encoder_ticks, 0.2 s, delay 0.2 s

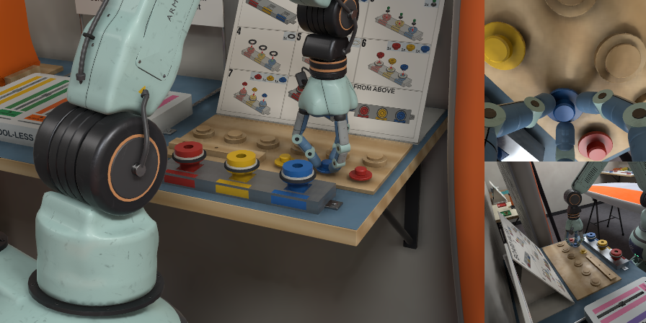R joints -3 18 110 -1 41 56, 431 26 880, 0 0 -100, 61 -79 0, 23, tips 0 -19 146, 18 10 146, -17 10 147. Torso joints 212. Camera -546 -739 1431, 65 64 -41, 69 -72 -4
2010,2258,3303,2037,2517,2690,23,0,-19,146,18,10,146,-17,10,147,212

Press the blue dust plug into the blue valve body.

2010,2238,3302,2037,2538,2690,8,0,-6,141,1,1,138,0,-1,138,212
